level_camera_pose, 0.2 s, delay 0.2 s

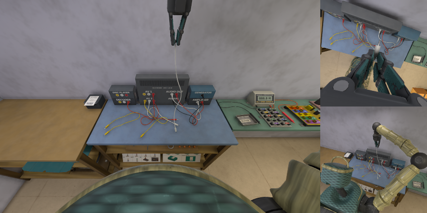R 66 127 526, 0 100 9, 100 0 1, 11. Base. Head 0 46. Camera 683, 0 72 70, 100 0 0
R516532382500600509600500501011 B500500500 E500500

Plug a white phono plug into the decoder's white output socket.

R501546381500600509600500501000
